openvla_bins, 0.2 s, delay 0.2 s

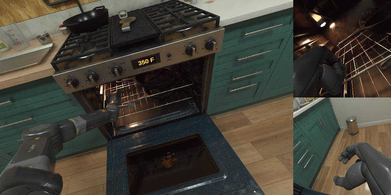R 465 137 211, -1 -11 99, 98 -22 -2, 39, tips 14 20 124, 23 74 125, 7 74 125, -10 40 66, -21 39 60. L -175 19 918, 5 22 97, 26 94 -22, 0, tips 21 -44 80, 18 -47 124, 6 -44 74, -10 -40 66, -22 -39 60. Base. Head 38 29. Camera 823, -19 -71 -67

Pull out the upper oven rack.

128 128 128 128 128 128 104 128 128 128 128 128 128 128 128 128 128 128 128 128 128 128 131 138 137 117 132 129 0 128 128 128 128 128 128 128 128 128 128 128 128 128 128 128 128 128 128 128 128
